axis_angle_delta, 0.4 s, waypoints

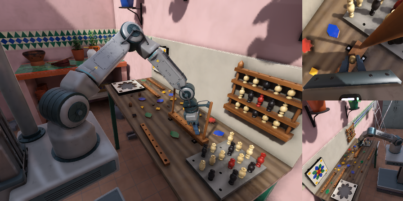R 603 -122 47, 20 -29 -94, -83 -56 0, 21. Base. Camera 48 -505 564, 50 73 -48, 83 -56 1

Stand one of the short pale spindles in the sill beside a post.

position: 0.0 0.0 -0.1; rotation: 0.66 0.75 0.11 0.1; gripper: 3.4
base: 0.0 0.0 0.0
